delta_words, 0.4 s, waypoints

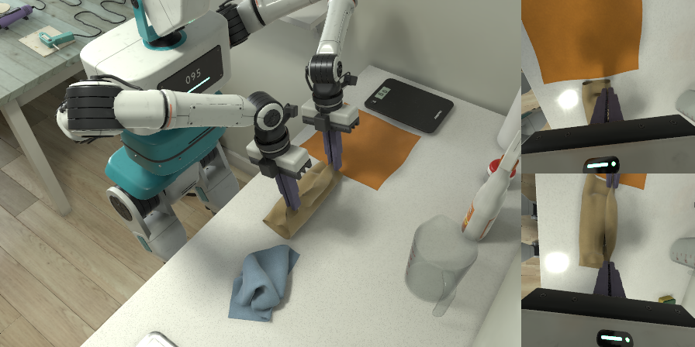R 51 831 673, 24 97 -7, 76 -23 -61, 2. L 164 871 828, 15 97 -20, 78 -24 -58, 4. Base. Camera 1837, -2 74 68, 100 3 0

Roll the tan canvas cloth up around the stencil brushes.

R left 15 away 12 tipnear 1 tipright 2 close 2 L left 12 down 1 away 9 tipnear 1 tipright 2 close 1 B500500500
